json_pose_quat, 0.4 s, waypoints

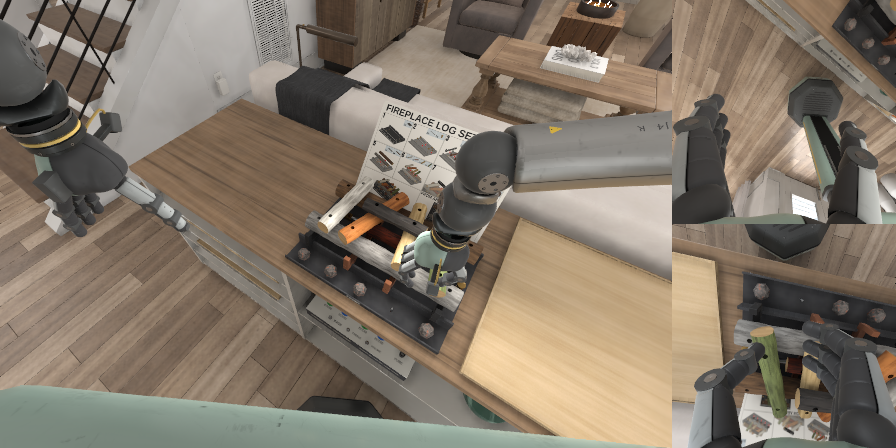R 421 -159 186, 2 -1 -100, 24 97 -1, 44, tips 0 -32 145, 23 29 146, 0 30 146, -23 29 147. L 376 343 382, 0 0 -100, 0 -100 0, 126, tips 0 76 145, 23 -74 147, 0 -74 147, -23 -74 147. Base. Camera 128 7 733, 60 5 -80, 8 -100 0
{"right": {"position": [0.421, -0.159, 0.186], "rotation": [0.012, 0.122, 0.992, -0.005], "gripper": 0.044, "thumb": [0.000, -0.032, 0.145], "index": [0.023, 0.029, 0.146], "middle": [0.000, 0.030, 0.146], "ring": [-0.023, 0.029, 0.147]}, "left": {"position": [0.376, 0.343, 0.382], "rotation": [0.001, 1.000, 0.000, -0.001], "gripper": 0.126, "thumb": [0.000, 0.076, 0.145], "index": [0.023, -0.074, 0.147], "middle": [0.000, -0.074, 0.147], "ring": [-0.023, -0.074, 0.147]}, "base": [0.000, 0.000, 0.000]}

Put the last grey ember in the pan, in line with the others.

{"right": {"position": [0.395, -0.259, 0.191], "rotation": [-0.036, 0.028, 0.997, -0.064], "index": [0.023, 0.030, 0.146]}, "left": {"position": [0.376, 0.344, 0.382], "rotation": [0.000, 1.000, 0.000, -0.001]}}
